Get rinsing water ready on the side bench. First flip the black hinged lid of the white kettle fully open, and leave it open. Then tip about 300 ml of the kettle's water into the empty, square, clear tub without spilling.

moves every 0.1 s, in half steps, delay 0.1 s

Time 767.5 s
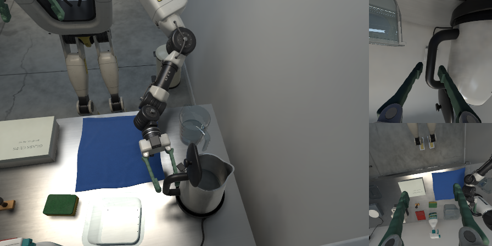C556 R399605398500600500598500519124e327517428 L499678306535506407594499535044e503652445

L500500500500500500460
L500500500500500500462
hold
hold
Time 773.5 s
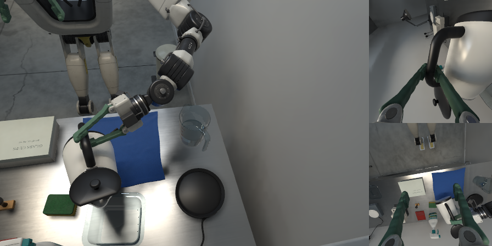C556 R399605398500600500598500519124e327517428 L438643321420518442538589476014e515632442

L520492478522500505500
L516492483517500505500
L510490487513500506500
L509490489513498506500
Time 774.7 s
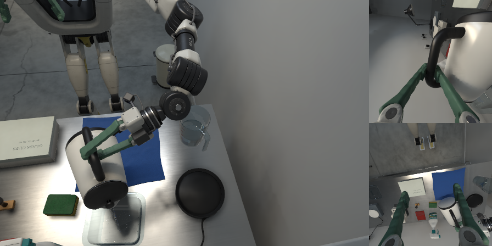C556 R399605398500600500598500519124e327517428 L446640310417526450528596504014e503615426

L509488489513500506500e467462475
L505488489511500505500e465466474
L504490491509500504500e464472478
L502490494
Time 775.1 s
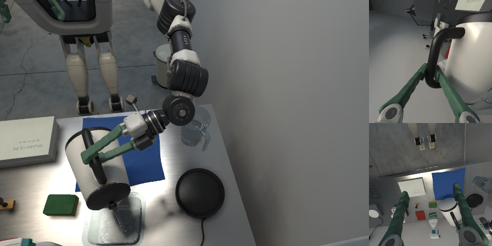C556 R400605398500600500598500519124e327518428 L447638307416526453525596510014e496608421

hold
L500494504506500502500
hold
L500494504506500502500
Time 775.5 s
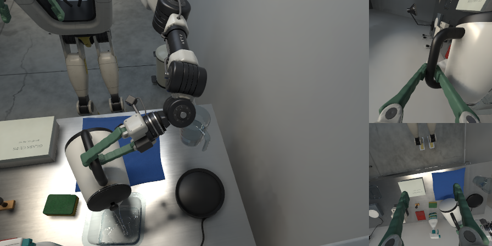C556 R399605398500600500598500519124e327518428 L448638306416526453524596511014e493606419

hold
L498494504
hold
hold
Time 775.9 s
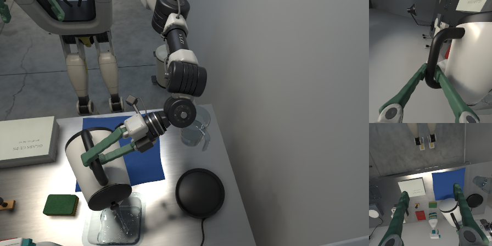C556 R399605398500600500598500519124e327518428 L448638306416527453524596512014e493605419

L499494506
hold
hold
hold
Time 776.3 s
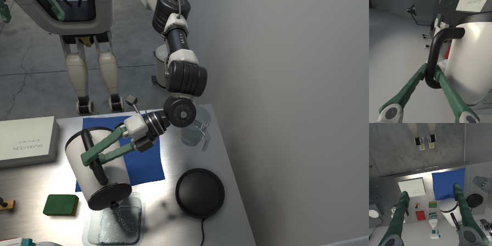C556 R399605398500600500598500519124e327518428 L448638306416527453524596512014e493606419

L498494504
hold
L499494502506500502500
L500494500507500503500
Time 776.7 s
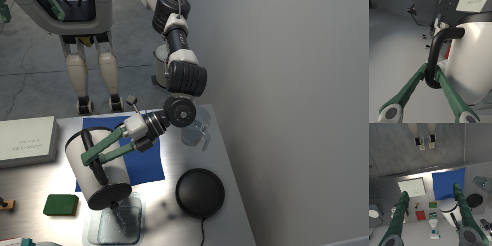C556 R399605398500600500598500519124e327518428 L448638306416527453524596512014e493606419

L500492500507500503500
hold
hold
hold
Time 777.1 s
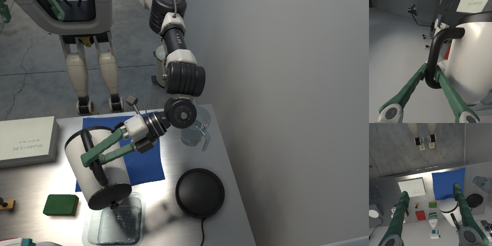C556 R399605398500600500598500519124e327518428 L448638306415527454523596514014e491604417

hold
hold
hold
hold
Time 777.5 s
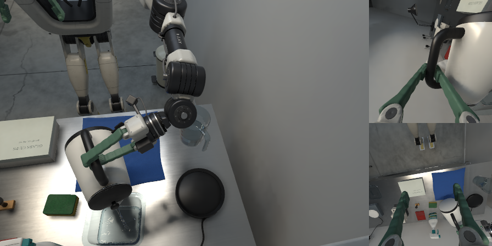C556 R400605398500600500598500519124e327518428 L448638306416527454523596514014e491604418

hold
hold
hold
hold
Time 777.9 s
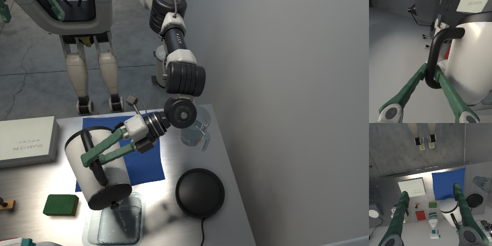C556 R399605398500600500598500519124e327518428 L448638306416527454523596514014e491604418

hold
hold
hold
hold
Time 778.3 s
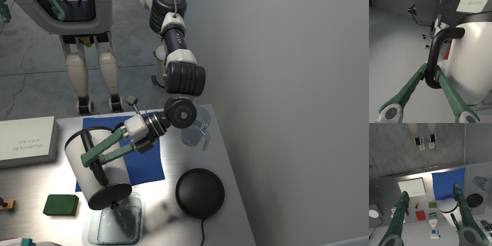C556 R399605398500600500598500519124e327518428 L448638306416527454523596514014e491604418

hold
hold
hold
hold
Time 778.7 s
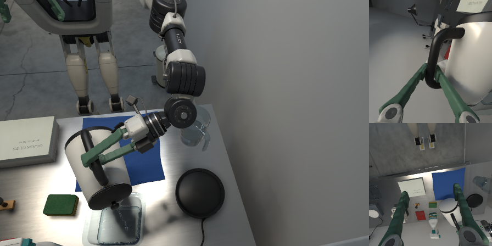C556 R399605398500600500598500519124e327518428 L448638306416527454523596514014e491604418

hold
hold
L494500508499500502500
L491502516494500498500
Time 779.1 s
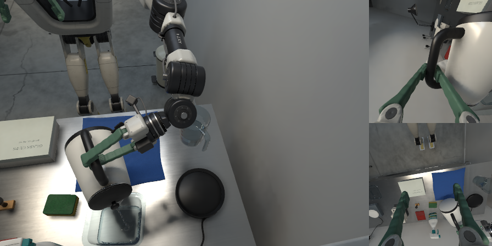C556 R399605398500600500598500519124e327518428 L448638306416527454523596514014e491604418

L488508528491500496500
L487506536485500494500
L485510539482500492500e550582552
L482508542478500491500e536584554
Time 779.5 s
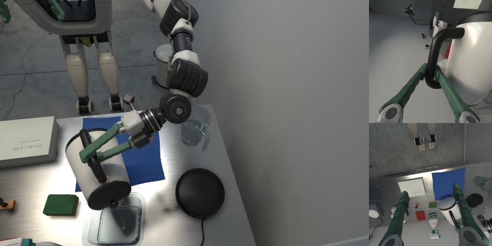C556 R399605398500600500598500519124e327518428 L445640310418527450528596504014e502615425

L479508543474500489500
L479506543472500490500
L477508544472500490500
L477502544471500487500
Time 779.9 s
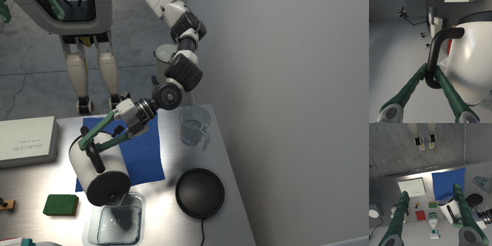C556 R399605398500600500598500519124e327518428 L442643318421524443538591485014e510633437

L478496541471500486500
L483490534471498486500
L488486528473494486500
L507478514478488484500
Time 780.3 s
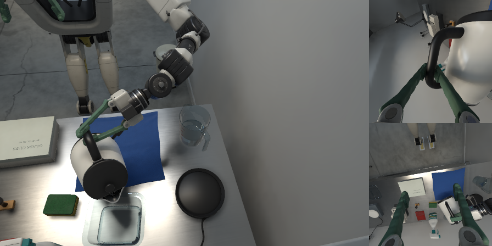C556 R399605398500600500598500519124e327518428 L437644327425519437549580465014e515642448

L523472501484482482500
L535466489486480481500
L539468486489478480500
L542466483489476480500
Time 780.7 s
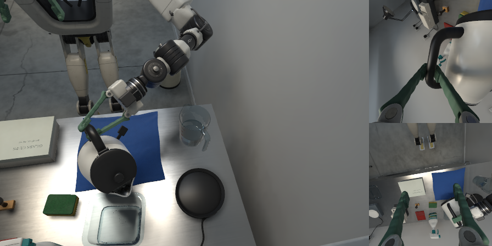C556 R399605398500600500598500519124e327518428 L441640327437520425564567464014e519643453

L542464483490474483500
L544464484490474483500
L544464484491474481500
L542464483490476478500
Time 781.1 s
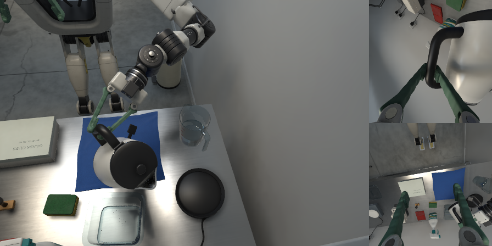C556 R399605398500600500598500519124e327518428 L451633323456523413579555474014e521640453

L541464485490476478500e502488494
L541466485491474481500e501490494
L541468485491474481500e498492490
L542474483492474479500e495498491
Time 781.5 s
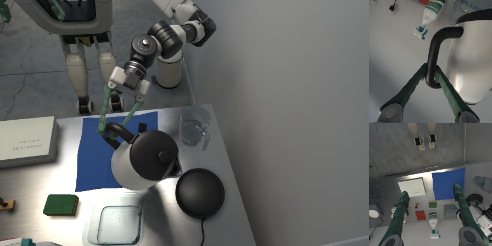C556 R400605398500600500598500519124e327517428 L461626319478522405590541489014e520637452

L546484485492474479500e494502493
L546504485492476479500e494506498
L546524483492476477500e494510499
L549540482492474477500e491512496
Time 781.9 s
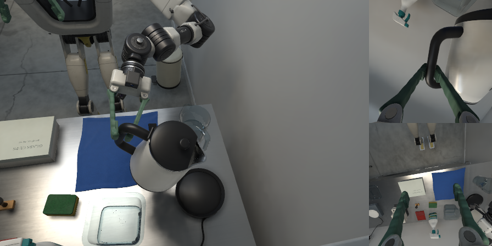C556 R399605398500600500598500519124e327518428 L471624315500518402596528505014e519638450

L554558482492474477500e486514492
L554572482492474477500e478516486
L554576482492474477500e468518478
L553580483492474477500e456522470
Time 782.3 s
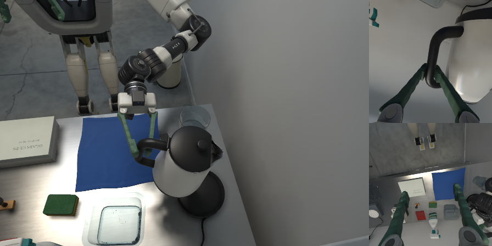C556 R400605398500600500598500519124e327517428 L483636311522511403596515524014e515641448

L553582483492474477500e447526466
L550576484492476477500e439528465
L543570486495478476500e434530467
L533558490497484481500e443526471
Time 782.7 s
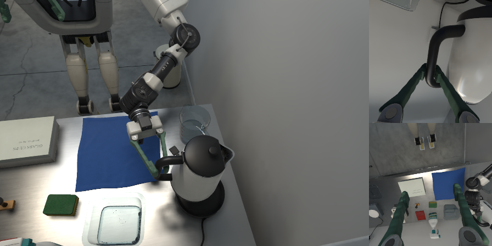C556 R400605398500600500598500519124e327517428 L495654307542501409591505542014e505647442

L518550494499490487500e456520481
L507540499e470516489
L502526501e482512492
L499514502e492506494
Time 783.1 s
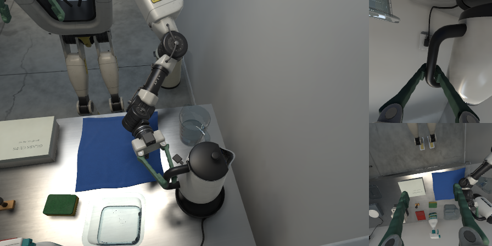C556 R400605398500600500598500519124e327517428 L500666305550495413587501550014e494652438

Le498500495
hold
hold
L499494502505500489500
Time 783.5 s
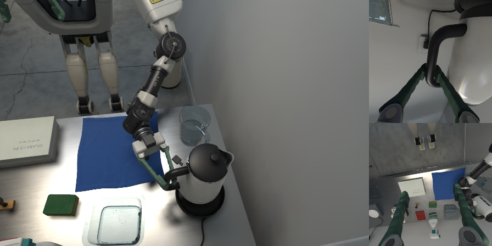C556 R400605398500600500598500519124e327517428 L500669305549495413587501549014e493653439

L499494502503500488500
L500500496500502489500
L500512489498504490500
L501518483498504490500
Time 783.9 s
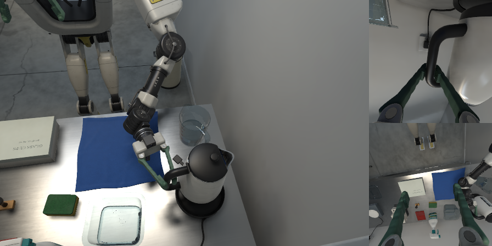C556 R400605398500600500598500519124e327517428 L500669305549494413587499549014e493653438

L501518483498504490500
L501514487499502491500
L501512494501500492500
L500508500
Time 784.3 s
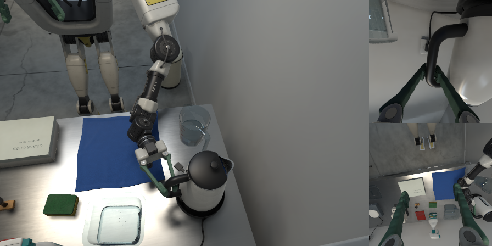C556 R400605398500600500598500519124e327517428 L501674301546489412589499546014e487655436

L499508502
L499504502503500497500
L497500501504500500500e509496499
Le511496500
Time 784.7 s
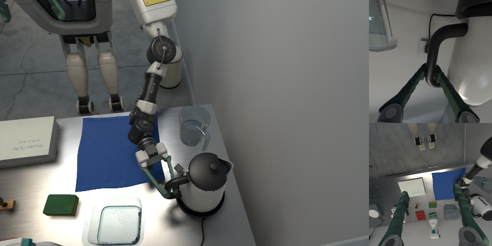C556 R399605398500600500598500519124e327517428 L501676301547489412588499547014e484656436

L498500499503502499500
hold
hold
hold
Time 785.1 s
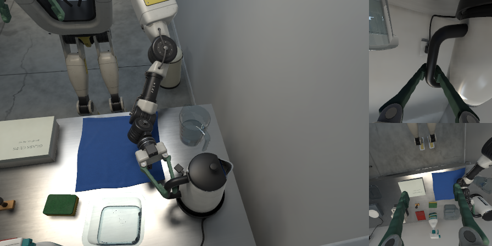C556 R399605398500600500598500519124e327517428 L501676301546490412589500547014e485656436

L502500501500500500500
L506504502495500507528
hold
L502506501
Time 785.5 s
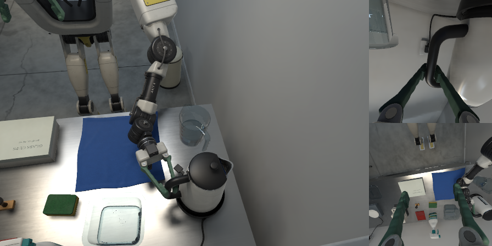C556 R399605398500600500598500519124e327517428 L501676301547489412588504546014e484657436

hold
hold
hold
L497498503
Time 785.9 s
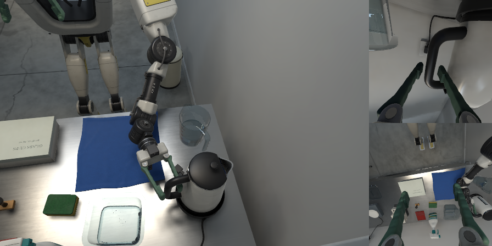C556 R400605398500600500598500519124e327518428 L501677302547489412588504546042e484657436

L491500516503500499500
L482502532e532504518
L478492551503500499500e545502526
L479476559504500500503
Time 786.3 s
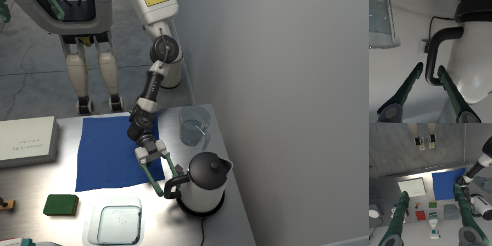C556 R399605398500600500598500519124e327518428 L499677305546490412589503546042e488657439

L502444542508500501500
L527420523511498505500
L545406513511498505500e578444520
L552414511515500506500e577442524
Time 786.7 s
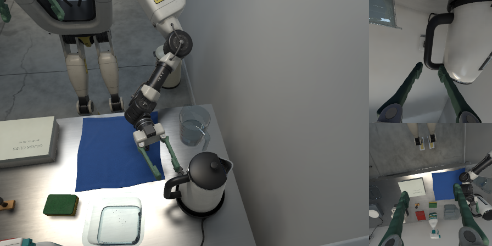C556 R399605398500600500598500519124e327518428 L499667314547497412588501547045e502653445

L564432512518500510500e574450536
L575452517521498511500e567462546
L580470521521498511500e557474550
L578484520521500511500e545486547
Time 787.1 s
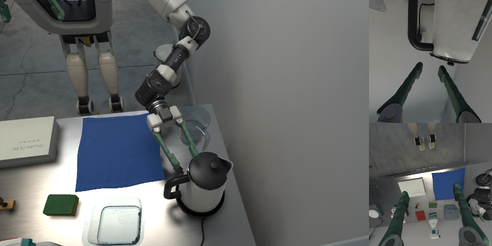C556 R399605398500600500598500519124e327518428 L513652317548511413588500548045e518643452

L566494518519500510500e530494537
L546498513515500506500
L525498508509500504500
L509502504
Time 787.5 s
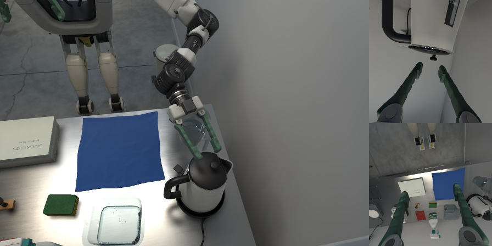C556 R399605398500600500598500519124e327518428 L527649321548526416587500549045e525640460

hold
hold
hold
hold
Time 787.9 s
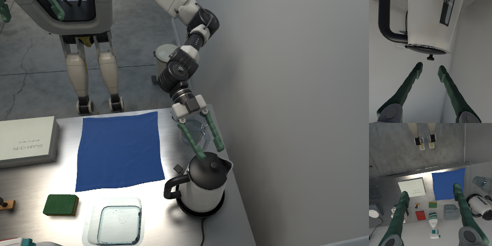C556 R399605398500600500598500519124e327518428 L528650322547528416587500549045e525641461

hold
L500500496
L501502494
hold
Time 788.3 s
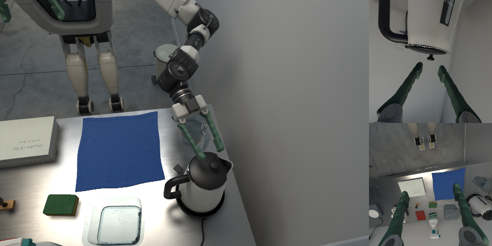C556 R399605398500600500598500519124e327518428 L528650322547528416587500549045e525641460

L498500499
hold
hold
L503504493
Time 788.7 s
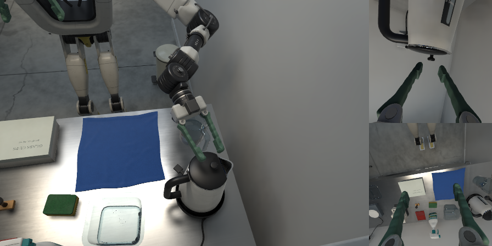C556 R399605398500600500598500519124e327518428 L528650321547528416587500549045e525641460

L509512484
L513520475500498500500
L515522470
L514520473
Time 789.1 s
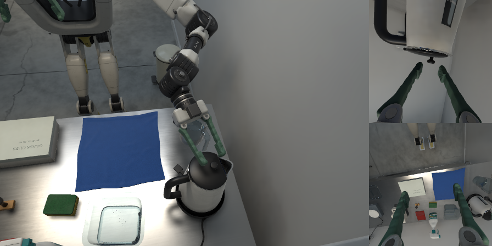C556 R399605398500600500598500519124e327518428 L530652318548528417587500550045e523641458

L509516480
L507508490
hold
L500500500
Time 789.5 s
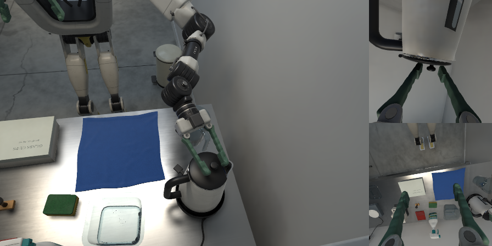C556 R399605398500600500598500519124e327518428 L532656313548528417587500550045e520642455

L500500500500498500462
hold
L500500500500500500500
hold
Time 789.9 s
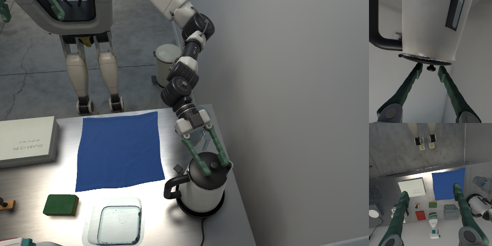C556 R399605398500600500598500519124e327518428 L532656313549528417586500551043e520642454

hold
hold
hold
hold
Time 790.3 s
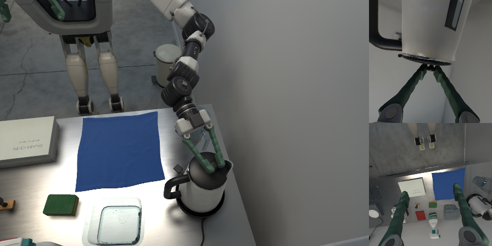C556 R399605398500600500598500519124e327518428 L532656313548528417586500550017e520642454

L498498499501500498500
L496494498503500493500
L494490499504500485500
L490484498508502477500
